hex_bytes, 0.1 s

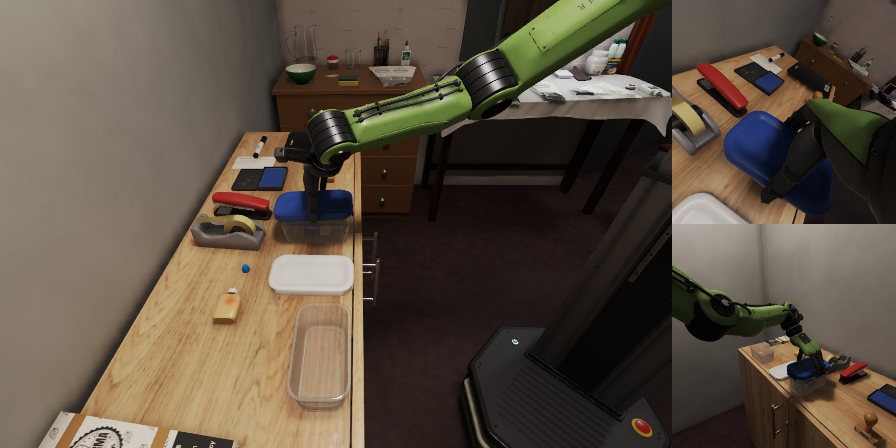R -64 438 606, -13 99 -6, -11 4 99, 96, tips 15 -13 122, 21 103 125, 4 97 125, -12 96 121. Camera 1327, -2 64 77, 100 3 0

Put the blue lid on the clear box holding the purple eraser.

7E18138177FA862813212800800800800800800800800800800800800
